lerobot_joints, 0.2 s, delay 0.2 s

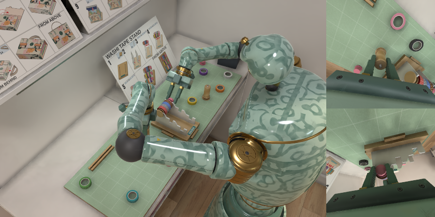R joints 74 43 -68 104 -100 71 -61, 500 -68 102, 0 71 -71, -100 -1 0, 28. L joints 113 33 -109 103 -110 91 -119, 499 141 103, -1 0 -100, 35 -94 -1, 28. Torso joints 251. Base. Camera 36 753 1048, 36 -58 -73, -85 -53 0
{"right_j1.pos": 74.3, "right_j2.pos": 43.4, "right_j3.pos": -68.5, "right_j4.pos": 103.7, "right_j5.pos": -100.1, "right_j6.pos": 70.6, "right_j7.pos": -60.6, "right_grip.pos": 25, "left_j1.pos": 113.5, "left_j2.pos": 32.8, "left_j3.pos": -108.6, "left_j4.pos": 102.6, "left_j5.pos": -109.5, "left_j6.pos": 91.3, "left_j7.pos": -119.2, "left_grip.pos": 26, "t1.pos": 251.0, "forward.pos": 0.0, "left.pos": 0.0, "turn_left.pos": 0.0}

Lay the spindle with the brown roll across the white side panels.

{"right_j1.pos": 73.6, "right_j2.pos": 43.3, "right_j3.pos": -68.7, "right_j4.pos": 103.1, "right_j5.pos": -100.2, "right_j6.pos": 70.0, "right_j7.pos": -61.2, "right_grip.pos": 0, "left_j1.pos": 113.5, "left_j2.pos": 32.8, "left_j3.pos": -108.6, "left_j4.pos": 102.6, "left_j5.pos": -109.5, "left_j6.pos": 91.3, "left_j7.pos": -119.2, "left_grip.pos": 0, "t1.pos": 251.0, "forward.pos": 0.0, "left.pos": 0.2, "turn_left.pos": 0.0}
